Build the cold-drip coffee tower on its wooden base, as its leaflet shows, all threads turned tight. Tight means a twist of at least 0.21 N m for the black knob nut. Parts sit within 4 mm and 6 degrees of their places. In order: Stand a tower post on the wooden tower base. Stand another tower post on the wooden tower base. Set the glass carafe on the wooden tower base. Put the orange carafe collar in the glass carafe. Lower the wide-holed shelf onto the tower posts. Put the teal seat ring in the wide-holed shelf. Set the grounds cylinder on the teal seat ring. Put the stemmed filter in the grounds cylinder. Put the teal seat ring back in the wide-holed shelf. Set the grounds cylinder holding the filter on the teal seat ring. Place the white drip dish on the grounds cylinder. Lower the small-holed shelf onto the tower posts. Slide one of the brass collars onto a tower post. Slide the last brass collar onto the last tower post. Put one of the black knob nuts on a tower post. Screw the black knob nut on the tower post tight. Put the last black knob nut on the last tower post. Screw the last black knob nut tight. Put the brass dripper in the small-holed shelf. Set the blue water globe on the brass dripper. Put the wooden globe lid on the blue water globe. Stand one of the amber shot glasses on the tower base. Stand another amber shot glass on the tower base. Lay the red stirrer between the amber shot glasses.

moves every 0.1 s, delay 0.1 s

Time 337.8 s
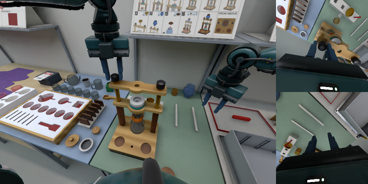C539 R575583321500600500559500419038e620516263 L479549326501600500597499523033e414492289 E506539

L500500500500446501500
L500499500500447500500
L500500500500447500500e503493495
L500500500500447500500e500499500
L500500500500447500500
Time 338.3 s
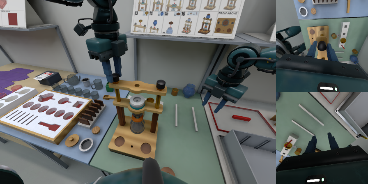C539 R575583321500600500559500419038e620516263 L479549326501600500525499597033e417487285 E506539

L500500500500458500500e504495495
L500500499500479500500
L500500500
hold
L500500500500501500490
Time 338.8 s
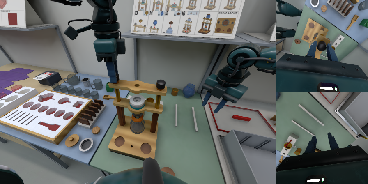C539 R575583321500600500559500419038e620516263 L479549326501600501496499600032e418485284 E506539

hold
hold
hold
L500500500500512500494
L500500500500533500500
L500500500500548500500
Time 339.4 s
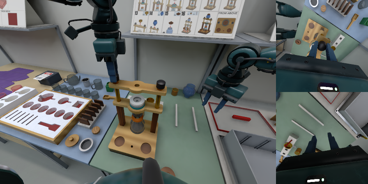C539 R575583321500600500559500419038e620516263 L479549326501600501519499598027e416487285 E506539

L500500500500553500500
L500500500500553500500
L500500500500553500500e495512509
L500500500500554500500
L500500500500554500500
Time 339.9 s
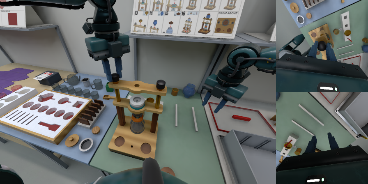C539 R575583321500600500559500419038e620516263 L480549326500600501588499547027e413494291 E506539

L499500500500554500500
L499500500500554500500e497511508
L499500499500554500500
L500500499500553500500
L499500500500553501500
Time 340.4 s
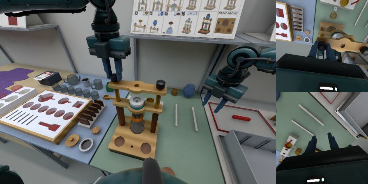C539 R575583321500600500559500419038e620516263 L480549326501600501582500443027e411502296 E506539

L499500500500554501500e499510506
L499500500500554500500
L499500500500553500500
L499500501500554500500
L499500500500554501500e501508505
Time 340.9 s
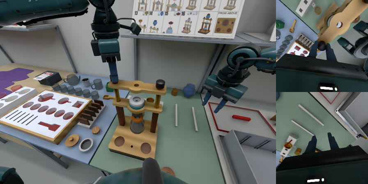C539 R575583321500600500559500419038e620516263 L479549326501600501506501400027e410508300 E506539

L500500500500554501500
L500500500500554500500
L500500500500554500500
L499500500500553500500e500508504
L499500500500553500500
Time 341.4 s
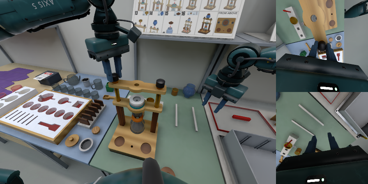C539 R575583321500600500559500419038e620516263 L480549326501600501419501441027e410513302 E506539

L499500500500554501500e501501501
L500500500500554501500e501498500
L500500500500554501500
L499500500500554501500e501498499
L500500500500554501500
